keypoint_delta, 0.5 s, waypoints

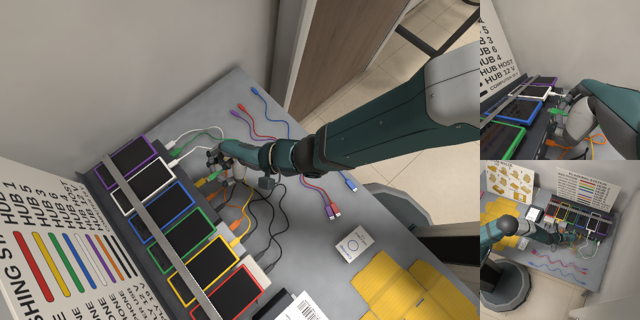R -88 563 144, -60 67 -43, -59 -1 81, 1, tips 17 36 106, 18 58 109, 7 45 63. Base. Camera 719, -5 95 31, 100 5 0

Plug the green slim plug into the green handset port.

R502500502495499503501499496t501509495i502491495m500500499 B500500500
